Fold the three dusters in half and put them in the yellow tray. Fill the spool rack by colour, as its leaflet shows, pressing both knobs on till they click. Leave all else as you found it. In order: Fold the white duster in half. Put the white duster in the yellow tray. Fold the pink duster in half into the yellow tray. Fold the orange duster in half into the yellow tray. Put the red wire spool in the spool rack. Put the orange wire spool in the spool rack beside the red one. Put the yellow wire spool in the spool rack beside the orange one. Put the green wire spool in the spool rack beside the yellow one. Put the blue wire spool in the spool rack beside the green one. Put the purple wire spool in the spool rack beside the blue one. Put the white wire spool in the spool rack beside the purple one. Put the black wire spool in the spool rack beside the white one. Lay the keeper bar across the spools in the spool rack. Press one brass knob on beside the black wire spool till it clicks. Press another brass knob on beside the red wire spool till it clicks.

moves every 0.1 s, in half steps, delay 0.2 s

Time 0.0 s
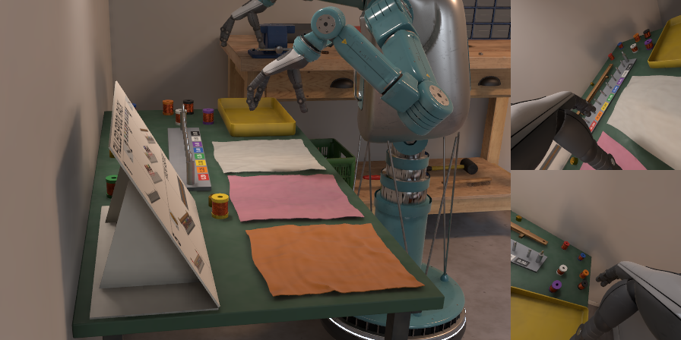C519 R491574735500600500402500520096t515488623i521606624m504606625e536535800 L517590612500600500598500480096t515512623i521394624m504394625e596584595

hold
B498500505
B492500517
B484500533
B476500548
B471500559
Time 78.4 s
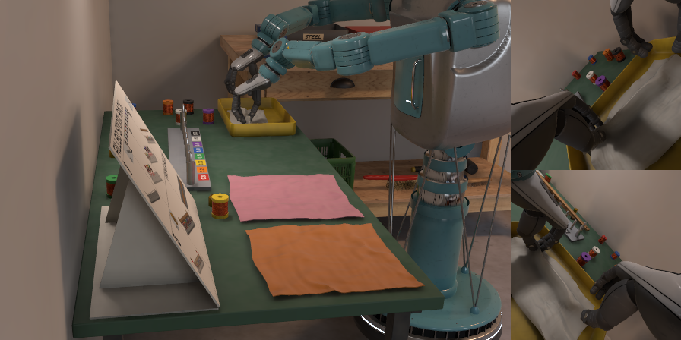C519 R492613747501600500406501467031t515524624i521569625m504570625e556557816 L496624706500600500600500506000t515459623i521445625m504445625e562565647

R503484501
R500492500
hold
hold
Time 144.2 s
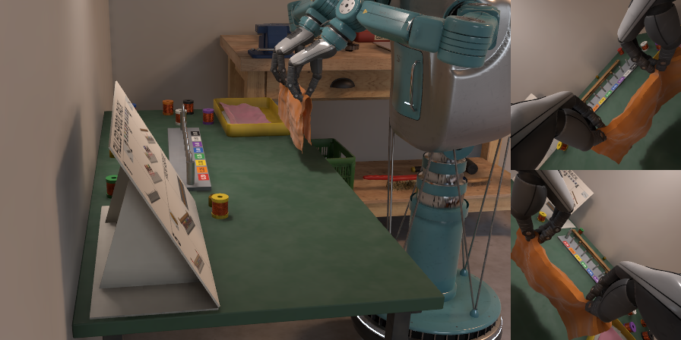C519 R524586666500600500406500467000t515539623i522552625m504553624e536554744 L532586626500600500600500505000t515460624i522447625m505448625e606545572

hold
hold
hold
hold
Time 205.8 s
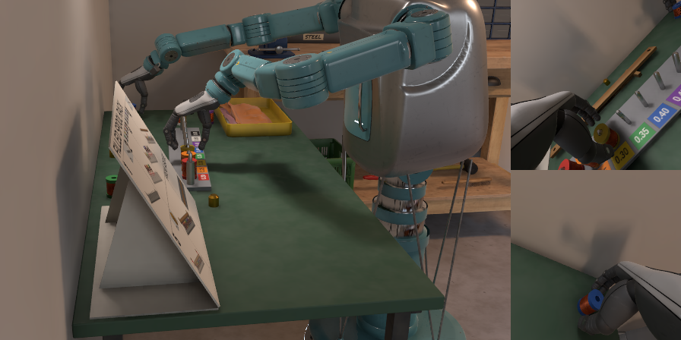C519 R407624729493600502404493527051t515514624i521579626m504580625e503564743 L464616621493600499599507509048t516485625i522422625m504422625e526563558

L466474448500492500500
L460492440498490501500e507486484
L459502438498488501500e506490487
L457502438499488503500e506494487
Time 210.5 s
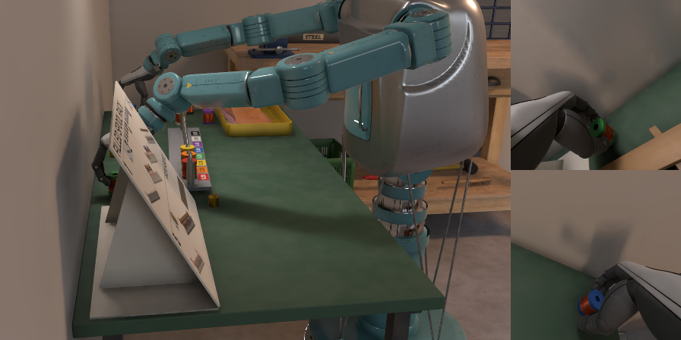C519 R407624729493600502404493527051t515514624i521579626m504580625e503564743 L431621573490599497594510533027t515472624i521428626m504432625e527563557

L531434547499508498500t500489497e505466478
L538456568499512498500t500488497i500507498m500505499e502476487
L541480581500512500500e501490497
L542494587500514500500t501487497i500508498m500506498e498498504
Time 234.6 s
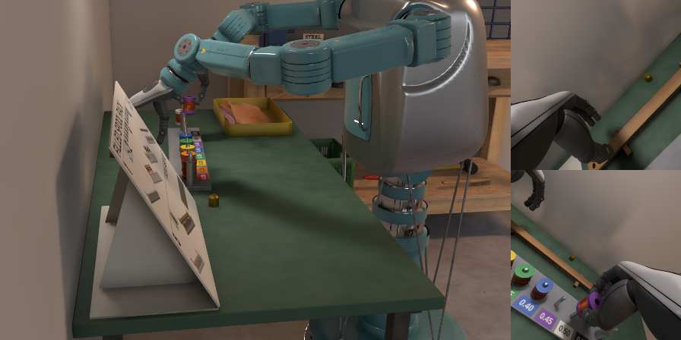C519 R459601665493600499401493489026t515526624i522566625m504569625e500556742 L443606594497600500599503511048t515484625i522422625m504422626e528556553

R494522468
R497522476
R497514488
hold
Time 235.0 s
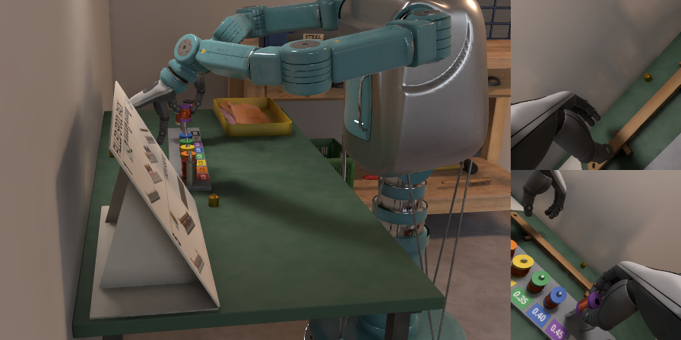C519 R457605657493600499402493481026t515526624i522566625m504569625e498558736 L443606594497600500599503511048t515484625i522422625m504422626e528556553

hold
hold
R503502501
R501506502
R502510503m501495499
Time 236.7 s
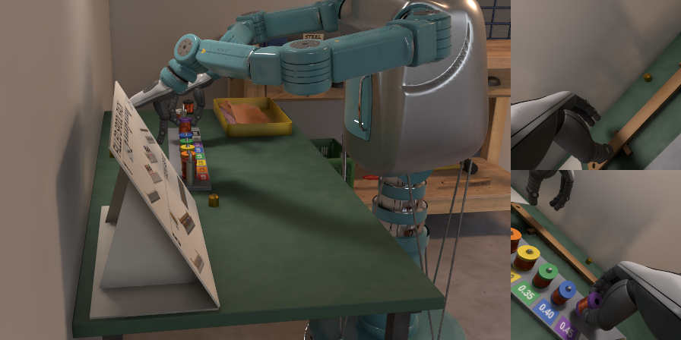C519 R457613657493600499402493481026t515526624i522566625m504568625e499562735 L443606594497600500599503511048t515484625i522422625m504422626e528556553

R500512500
R500512500
R500510500
R500510500
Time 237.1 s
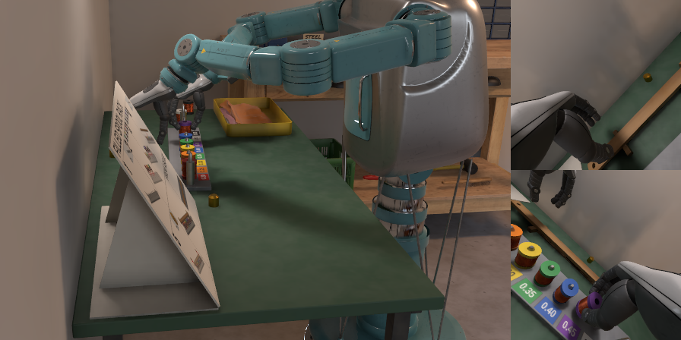C519 R458616657493600499402493481026t515526624i522566625m504568625e499563735 L443606594497600500599503511048t515484625i522422625m504422626e528556553

R500512500
R500512500
R500512500
R500510500
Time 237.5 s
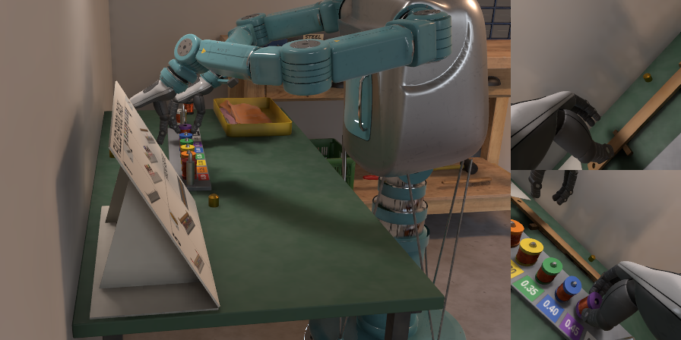C519 R458618657493600499402493481026t516526624i522566625m504568625e499564734 L443606594497600500599503511048t515484625i522422625m504422626e528556553

R500510500
R500508500
hold
hold
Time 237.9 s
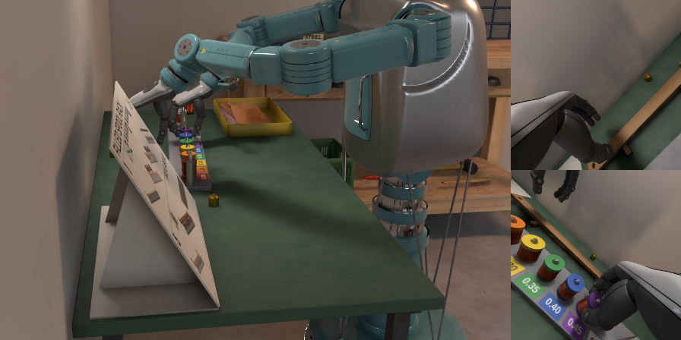C519 R458621657493600499402493481026t516526624i522566625m504568625e499566734 L443606594497600500599503511048t515484625i522422625m504422626e528556553

R498504501t500509498i499495499m500496498
Rt500503500i500498500m500499500
Rt500499500i500501500m500501500
Rt500499500i500501500m500502501
Rt500499500i500502500m500502500
Rt500498500i500503500m500503500
R500500500t500494500i500507500m500506500
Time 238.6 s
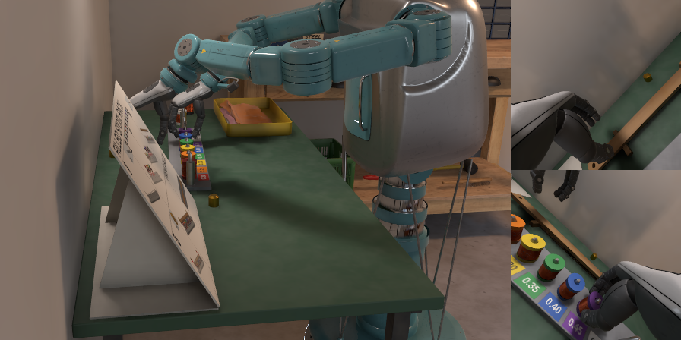C519 R457621657493600499402493481030t516524624i521567625m504570626e500566734 L443606594497600500599503511048t515484625i522422625m504422626e528556553

Rt500490500i500510500m500509500
Rt500493500
Ri500505500
hold
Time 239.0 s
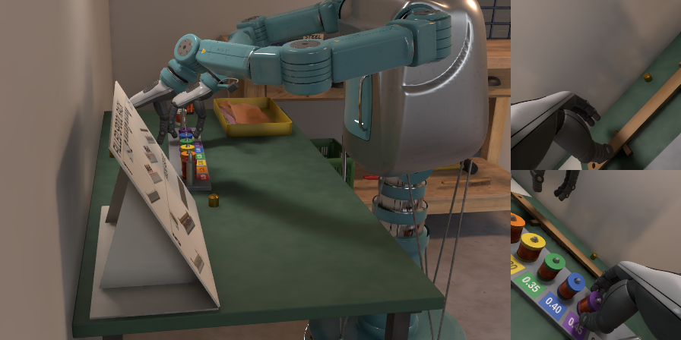C519 R457621657493600499402493481044t515517624i522576625m504577626e500566734 L443606594497600500599503511048t515484625i522422625m504422626e528556553

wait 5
R500498500
R500484500
R500468500
R500450500
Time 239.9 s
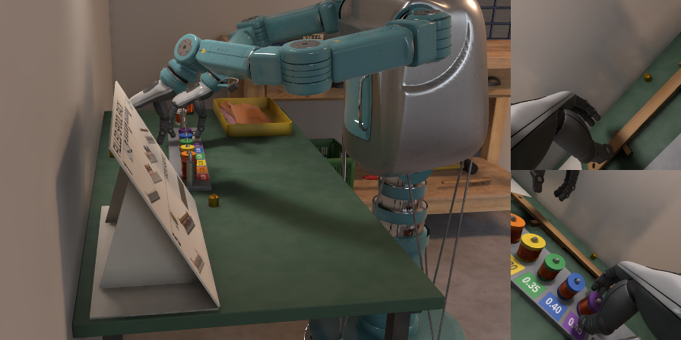C519 R457621657493600499402493481049t515515624i522579625m504579625e500566734 L443606594497600500599503511048t515484625i522422625m504422626e528556553

R500436504e493464507
R496434524500504500500e498460520
R492442547500508500500e508466535
R487464569500512500500e519478549
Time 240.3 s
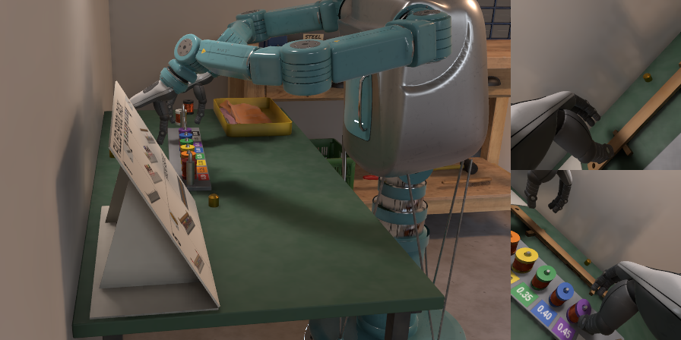C519 R457610657493600498402493481049t515515624i522579625m504579625e499561735 L443606594497600500599503511048t515484625i522422625m504422626e528556553

R485486582500516500500e526488557
R484498588502516499500e530492559
R483502590502516499500e533494557
R482502589500516500500e535494553
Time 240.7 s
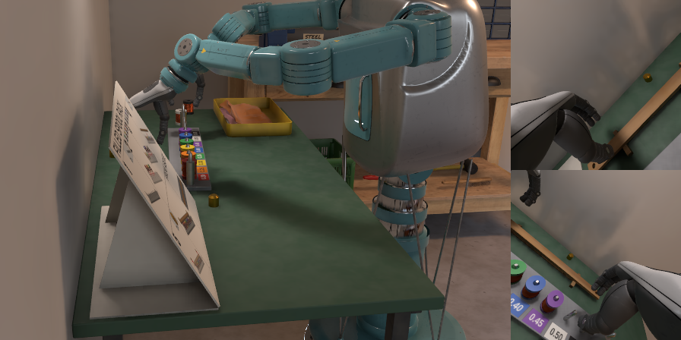C519 R455603672493600499401493491049t515515624i522579625m504580625e502556745 L443606594497600500599503511048t515484625i522422625m504422626e528556553

R484502588500518500500e536492551
R485504589500518500500
R482508589500518500500
R484516588500516500500
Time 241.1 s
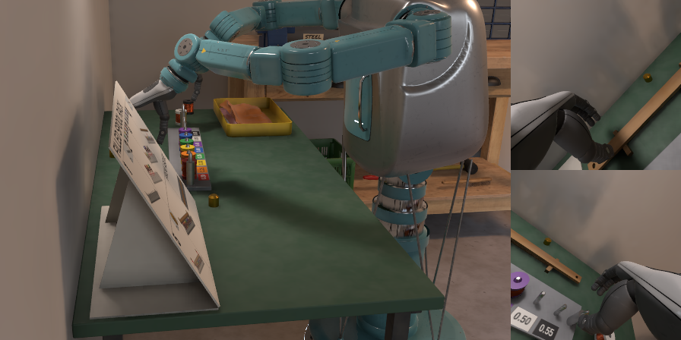C519 R451604691493600500400493503049t515515624i522579625m504580625e509555756 L443606594497600500599503511048t515484625i522422625m504422626e528556553

R484526585500514500500
R486542577500510500500
R489556561
R494562539
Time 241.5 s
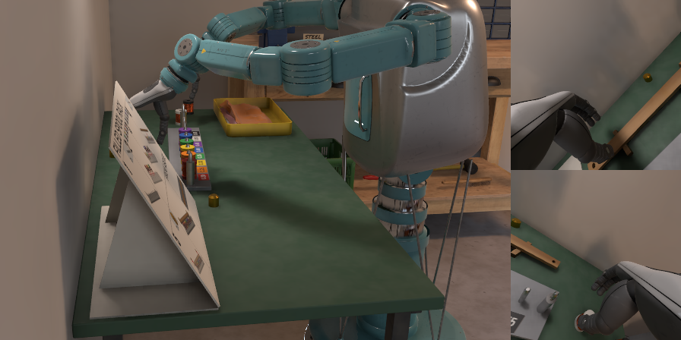C519 R448608709493600501401493514049t515515624i522579625m504580625e517555765 L443606594497600500599503511048t515484625i522422625m504422626e528556553

R497558518
R499548506e497510495
R500536500
R499518498
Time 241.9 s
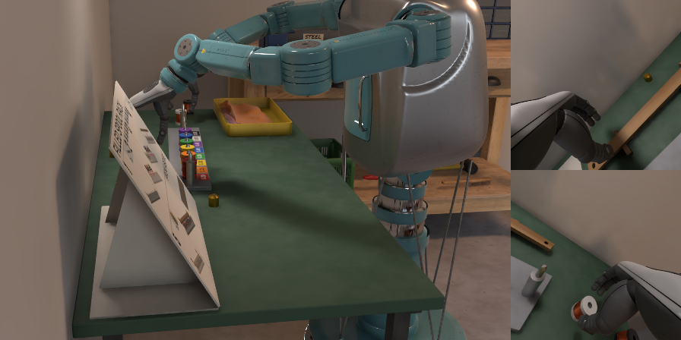C519 R447620716493600501401493514049t515515624i522579625m504580625e521558768 L443606594497600500599503511048t515484625i522422625m504422626e528556553

hold
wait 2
Rt500506500i500495500m500495500
hold
Rm500495500
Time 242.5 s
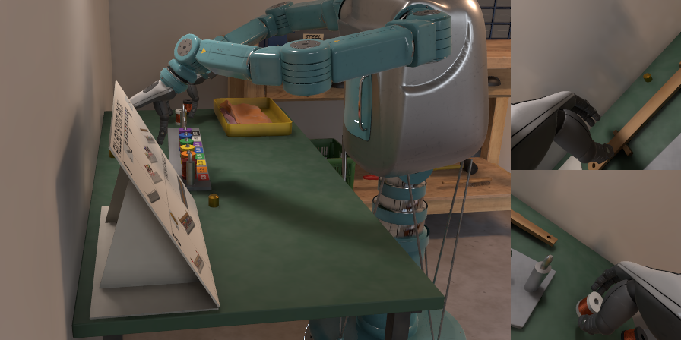C519 R447624716493600501401493514049t515515624i522579625m504580625e521559767 L443606594497600500599503511048t515484625i522422625m504422626e528556553

Rt500504500i500496500m500495500
Ri500496500m500495500
Rt500503500i500496500m500495500
Rt499503500i500496500m500495500
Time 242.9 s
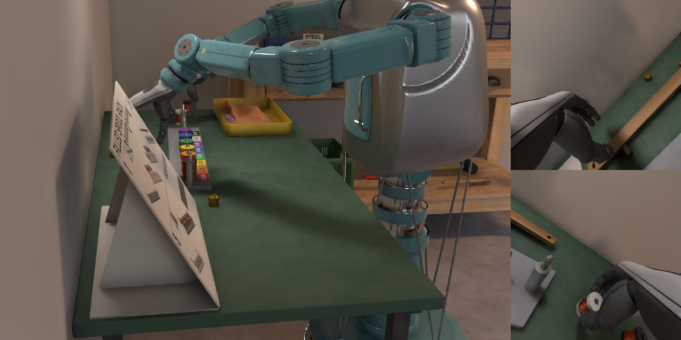C519 R447624716493600501401493514038t516521624i522573625m504574625e521559767 L443606594497600500599503511048t515484625i522422625m504422626e528556553

Rt499503500i500496500m500495500
Rt500504500i500496500m500499499
Rt500499500i500496500m500500499
Ri500499500
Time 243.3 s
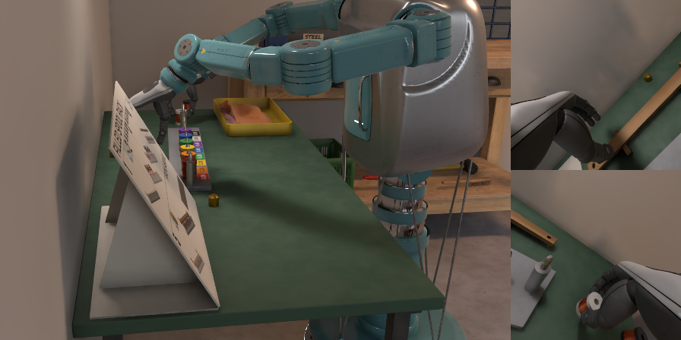C519 R447624716493600501401493514030t515524624i521568625m504569626e521559767 L443606594497600500599503511048t515484625i522422625m504422626e528556553

Rt500505499i499499499m500496499
Rt501510498i499496499m500495499
Rt500507499i500498500m500497500
Rt500507499i500496500m500497500
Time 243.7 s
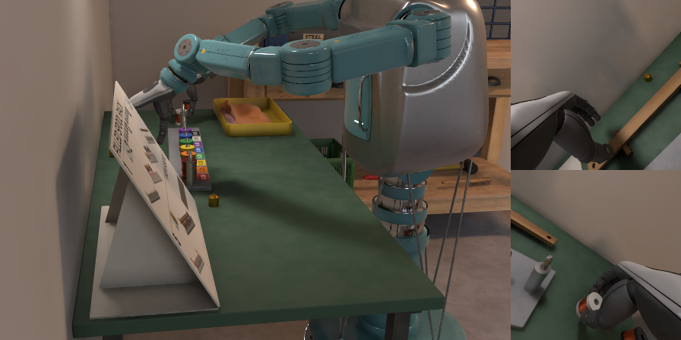C519 R446624716493600501401493515029t515523624i521567625m504569625e521559767 L443606594497600500599503511048t515484625i522422625m504422626e528556553

Rt500508499i500495499m500496499
hold
Rt500510498i500495498m500495498
hold
hold
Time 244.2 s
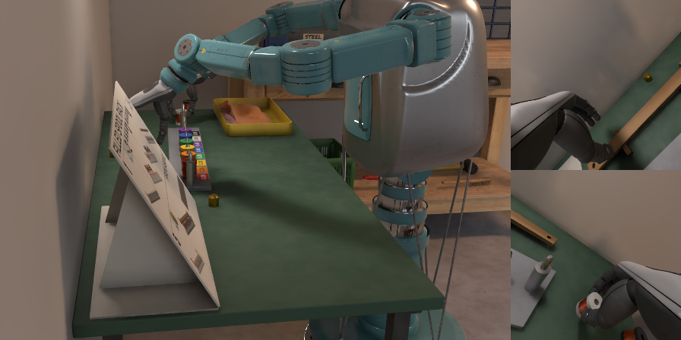C519 R447623716493600501401493514027t515525624i521566625m504568626e521559767 L443606594497600500599503511048t515484625i522422625m504422626e528556553

R500484500
R500466500
R500444500
R501430497
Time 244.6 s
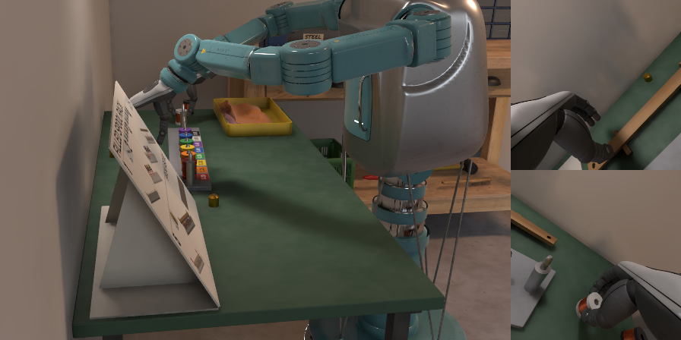C519 R447623716493600501401493515026t515525624i521566625m504567625e521558767 L443606594497600500599503511048t515484625i522422625m504422626e528556553

R502418492t500511498i499494499m500495499
R505416481t500512497m500494499
R512432455502494499500t500514496i499493498m500494498
R520456429502488499500e473488479
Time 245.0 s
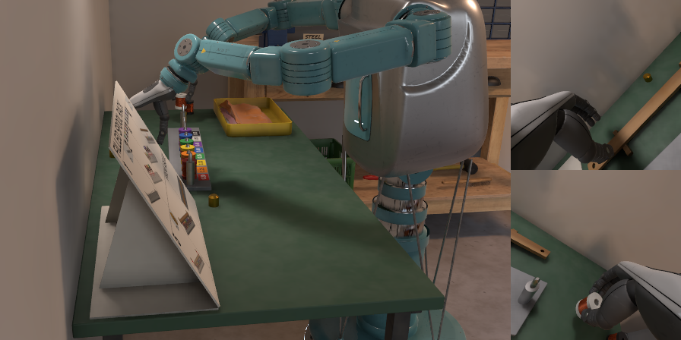C519 R447609716493600501401493515026t515525624i521566625m504567625e521554768 L443606594497600500599503511048t515484625i522422625m504422626e528556553

R525480414502486499500t500513497e464494468
R525492411500486500500m501494498e461500463
R521500409500486500500e459506457
R518504407500484500500e457510449
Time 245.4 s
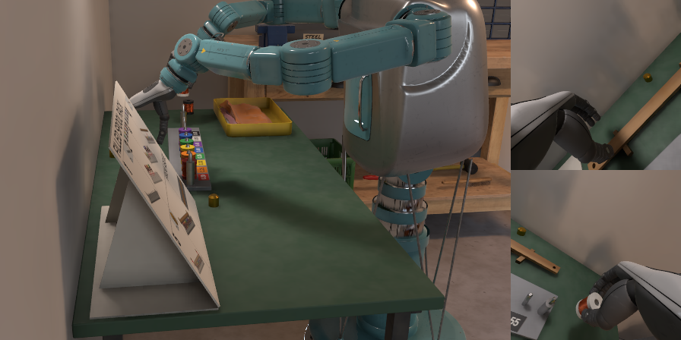C519 R450599703493600501401493508026t515525624i521565625m504567625e516552764 L443606594497600500599503511048t515484625i522422625m504422626e528556553

R512510405500484500500e457514442
R506516411500486500500e460514443
R504520422498488501500e467512447
R504526439497492499500
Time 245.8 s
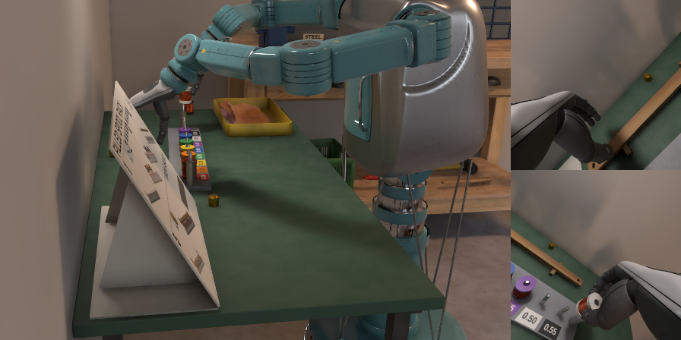C519 R454600684493600501400493497026t515525624i521565625m504567625e507554754 L443606594497600499599503511048t515484625i522422625m504422626e528556553

R505526459
R504524476500498500500
R503514489
R500504496
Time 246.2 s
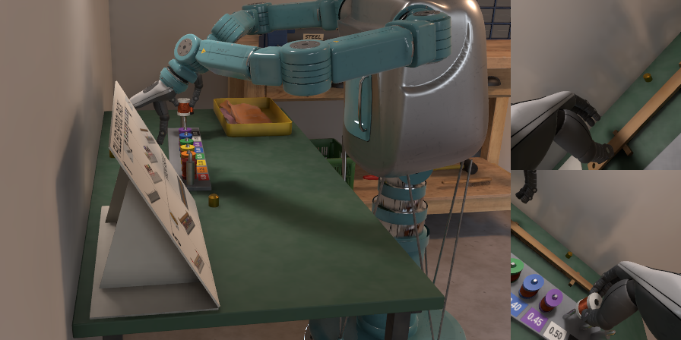C519 R455605670493600499401493491026t515525624i521565625m504567625e502557744 L443606594497600500599503511048t515484625i522422625m504422626e528556553

R500500500
hold
hold
R500502500
R500506500
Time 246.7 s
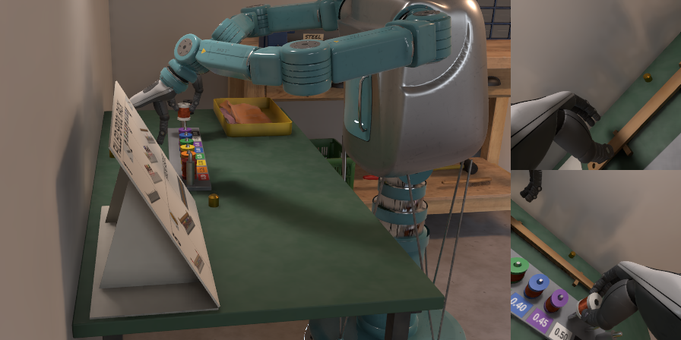C519 R455607669493600499401493490026t515525624i521565625m504567625e501558743 L443606594497600500599503511048t515484625i522422625m504422626e528556553

R500510500
R500510500
R500510500
R500510500
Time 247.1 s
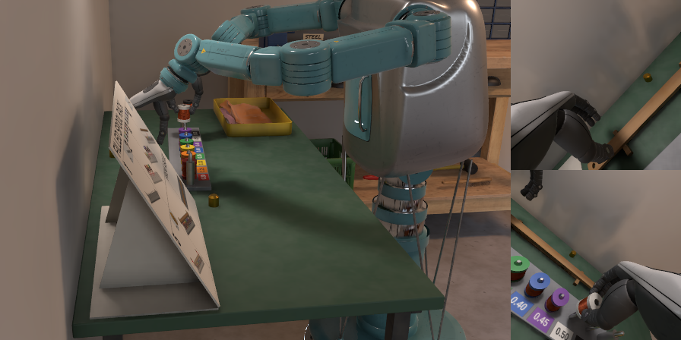C519 R455608669493600499401493490026t515525624i521565625m504567625e501558743 L443606594497600500599503511048t515484625i522422625m504422626e528556553

R500512500
R500512500
R500512500
R500510500t499514497i500494499m500493498
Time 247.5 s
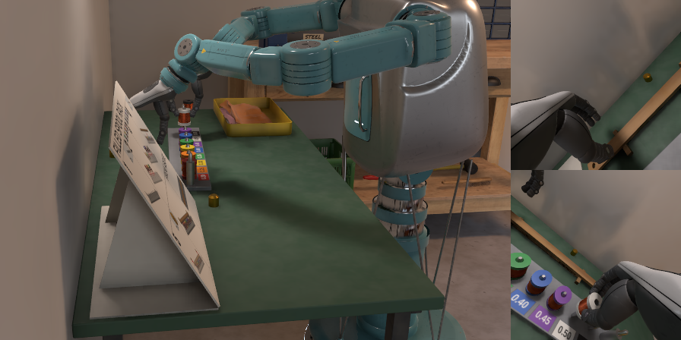C519 R455611669493600499401493490026t515525624i521565625m504567625e502560743 L443606594497600500599503511048t515484625i522422625m504422626e528556553

R498510501
R498512501
R500512500
R500510500
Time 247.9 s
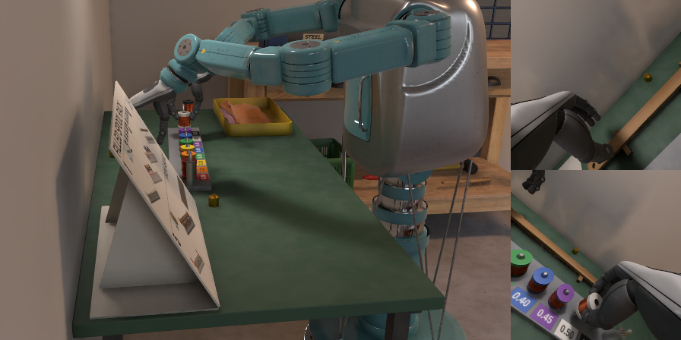C519 R455613669493600499401493490026t515525624i521565625m504567626e502561743 L443606594497600500599503511048t515484625i522422625m504422626e528556553

R500510500
R500512500
R500512500
R500510500
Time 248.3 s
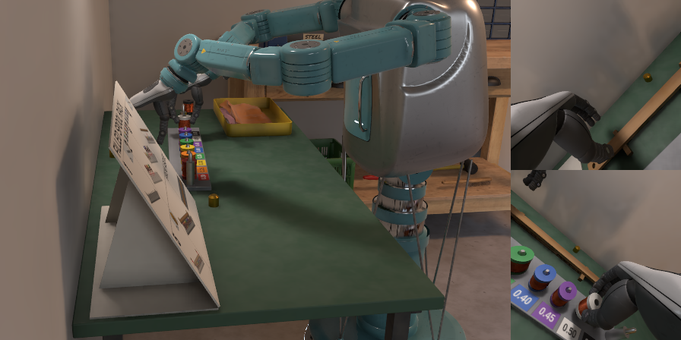C519 R455615669493600499401493491026t514525624i521565625m504567626e502562743 L443606594497600500599503511048t515484625i522422625m504422626e528556553

R498510501
R498512501
R498512501
R500512500
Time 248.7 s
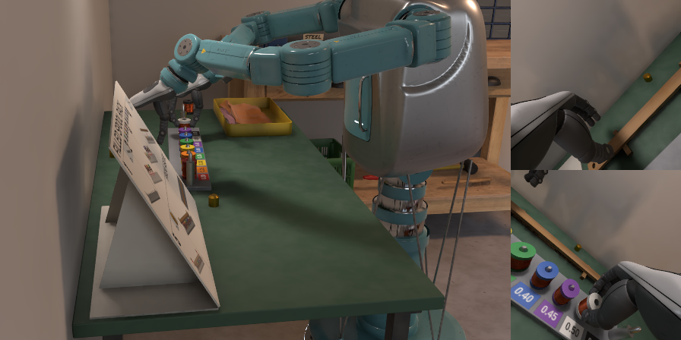C519 R455618669493600499401493490026t514525624i521565625m504567626e502563743 L443606594497600500599503511048t515484625i522422625m504422626e528556553

R500510500
R498510501
R498508501
hold
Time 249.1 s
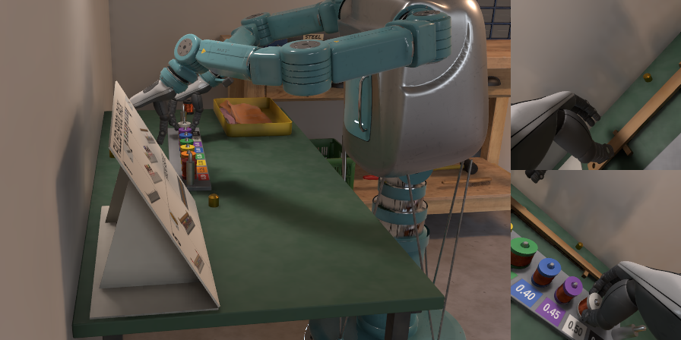C519 R455620669493600499401493490026t514525624i521565625m504567626e503565742 L443606594497600500599503511048t515484625i522422625m504422626e528556553

hold
R500500500
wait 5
Rt500507499i500497500m500497499
Rt501500500i500499500m500499500
Rt500499500i500501500m500501500
Rt500499500i500502500m500502500
Rt500498500i500503500m500503500
Rt500497500i500503500m500503500
Rt500492500i500509500m500508500
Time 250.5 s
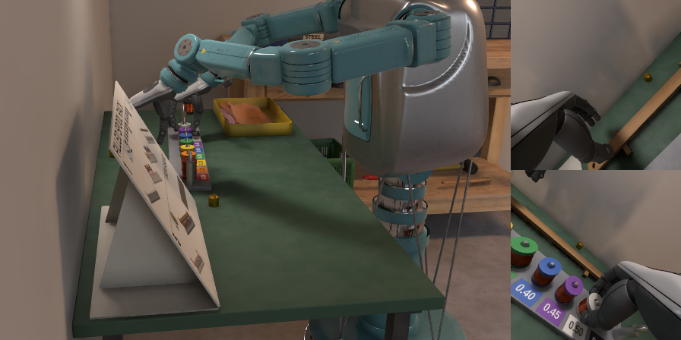C519 R455620669493600499401493490030t515523625i521567625m504569626e503565742 L443606594497600500599503511048t515484625i522422625m504422626e528556553

Rt500492500i500511500m500509500
hold
Rt500498500
hold
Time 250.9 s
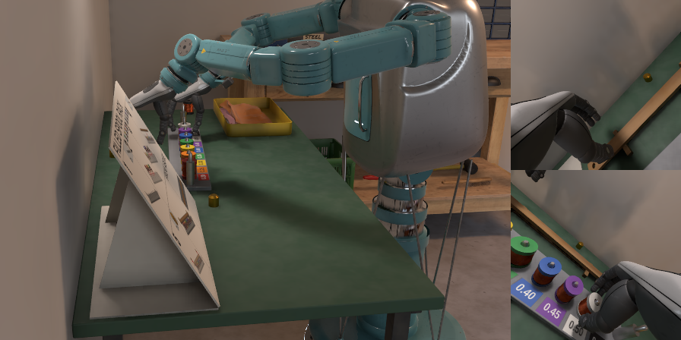C519 R455621669493600499401493490046t515515625i521576626m504577626e503565742 L443606594497600500599503511048t515484625i522422625m504422626e528556553

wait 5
R500492500
R500476500
R499456503
R499436503
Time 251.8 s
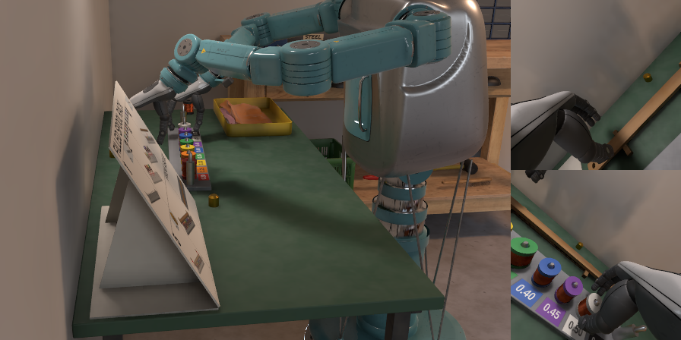C519 R455619669493600499401493490050t515514625i521579626m504579626e503565742 L443606594497600500599503511048t515484625i522422625m504422626e528556553

R499432517500502500500
R495440545500508500500
R491458574500512500500
R489480589500514500500e534478559
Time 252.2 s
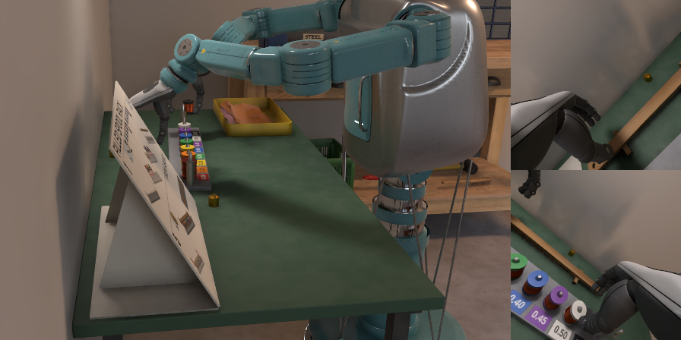C519 R455607671493600499401493492050t515514625i521579626m504579626e502560744 L443606594497600500599503511048t515484625i522422625m504422626e528556553

R488494595500516500500e540482560
R489500596500518500500e542484556
R490502598500518500500e544488553
R493504599500518500500
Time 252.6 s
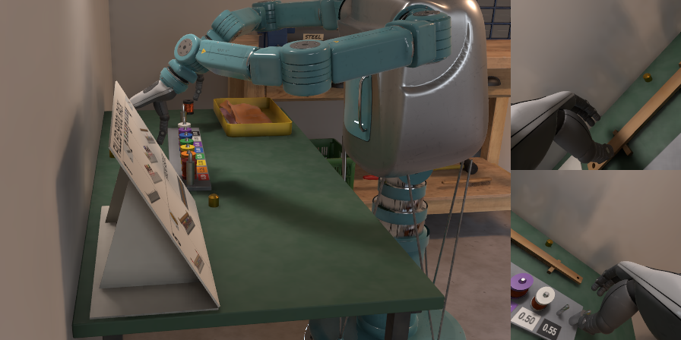C519 R453603690493600500400493503050t515514625i521579626m504579626e509556756 L443606594497600500599503511048t515484625i522422625m504422626e528556553

R493506599502518499500
R495508597502520499500
R495508597500520500500
R493506599500520500500
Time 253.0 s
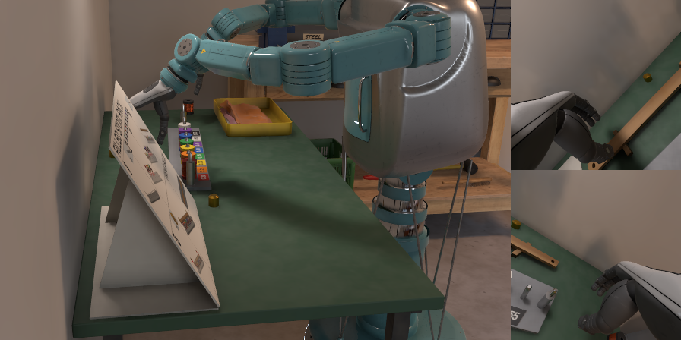C519 R451604711493600501401493516050t515514625i521579626m504579626e519554767 L443606594497600500599503511048t515484625i522422625m504422626e528556553

R493508599500520500500
R493512596500520500500
R495526590500516500500
R494544581
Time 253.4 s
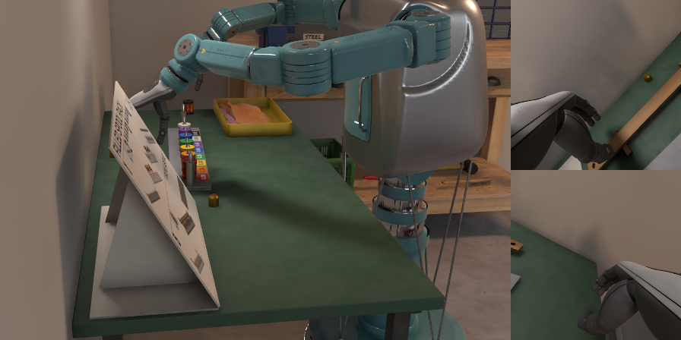C519 R450605731493600502405493530050t515514625i521579626m504579626e528552774 L443606594497600500599503511048t515484625i522422625m504422626e528556553

R494558563
R496562535
R500558514
R499544503
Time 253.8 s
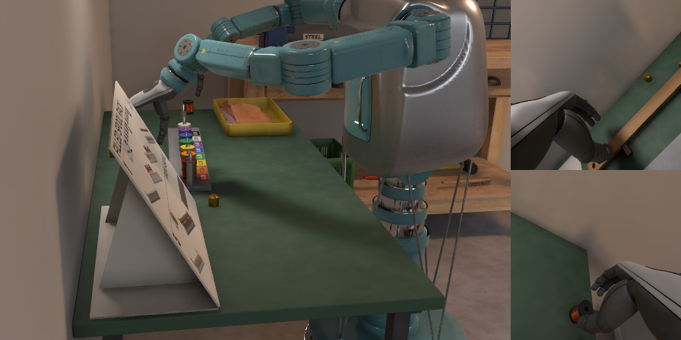C519 R449615746494600502406494535050t515514625i521579626m504579626e535552777 L443606594497600500599503511048t515484625i522422625m504422626e528556553

R500528500
R501512497
R502504499
hold
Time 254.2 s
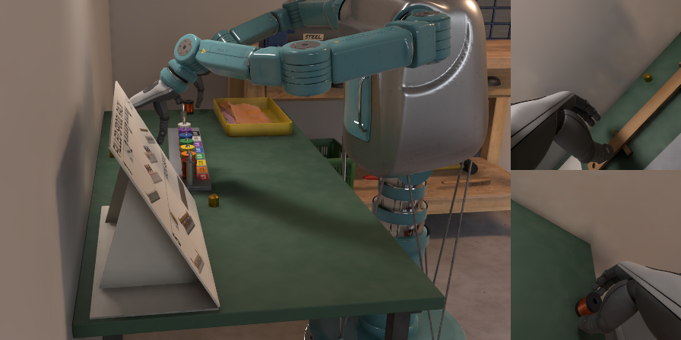C519 R449623747494600502406493535050t515514625i521579626m504579626e534554776 L443606594497600500599503511048t515484625i522422625m504422626e528556553

R500500500
hold
hold
hold
R499500498
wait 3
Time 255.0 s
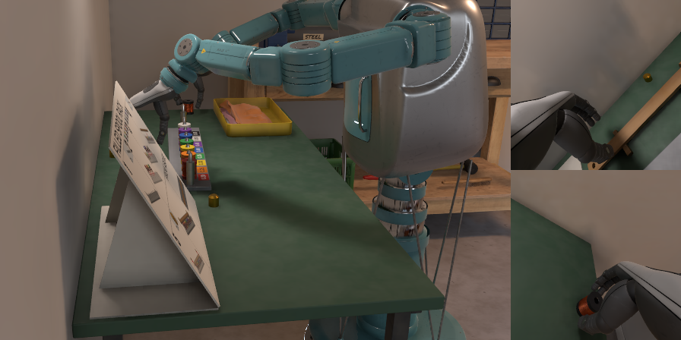C519 R449623747494600502406493535050t515514625i521579626m504579626e534555776 L443606594497600500599503511048t515484625i522422625m504422626e528556553

Rt501507500i500495500m500494500
hold
Ri500495500m500494500
Rt500505500i500494500m500494500
Rt500505500i500494500m500494500
Rt500505500i500494500m500494500
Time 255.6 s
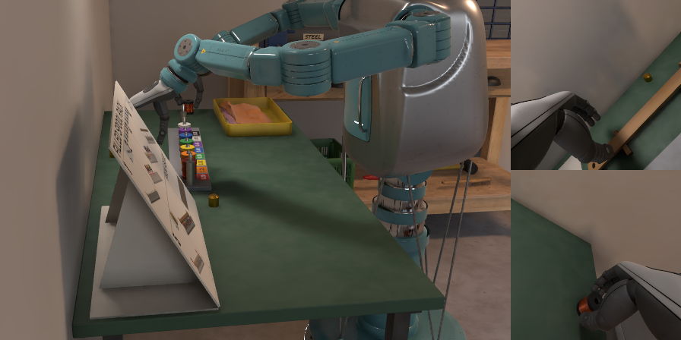C519 R449623747494600502406493535039t515520625i521575626m504573626e534555776 L443606594497600500599503511048t515484625i522422625m504422626e528556553

Rt500505500i500494500m500499499
Rt500501500i500494500
R500500500t500504499i500497499m500496499
Rt500509497i500495498m501494498
